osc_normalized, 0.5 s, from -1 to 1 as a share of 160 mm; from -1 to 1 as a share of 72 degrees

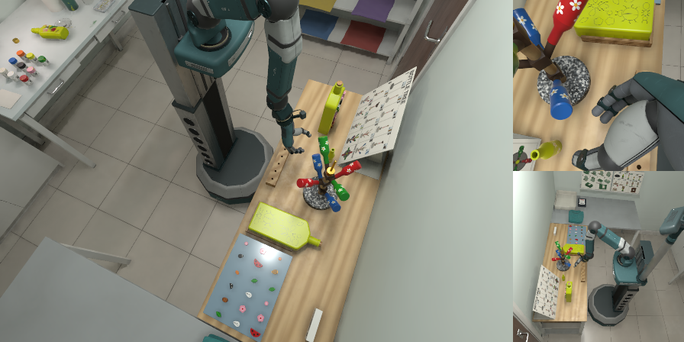R 476 -106 195, 62 42 -66, -13 -78 -61, 50, tips 15 14 125, 21 79 125, 5 79 125. Base. Camera 578 -659 1163, -21 34 -91, 91 42 -6

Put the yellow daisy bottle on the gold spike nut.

[0.257, 0.155, -0.528, -0.281, -0.239, 0.294, -0.05, 0.000, 0.000, 0.000, 0.000, 0.000, 0.000, 0.000, 0.000, 0.000, 0.000, 0.000, 0.000]
